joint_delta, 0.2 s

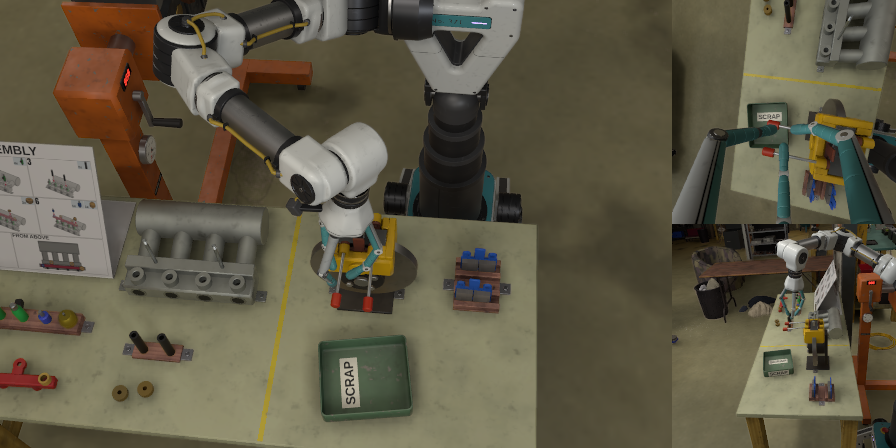R joints 123 39 -104 95 -80 93 73, 560 -156 1051, 16 -13 -98, -92 33 -19, 24, tips 0 -18 199, 16 9 199, -16 9 199. Torso joints 294. Camera 1211 54 2319, -50 -16 -85, -17 98 -8

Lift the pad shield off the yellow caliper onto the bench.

R545582537717437451524502t500499500i501500501m499501500
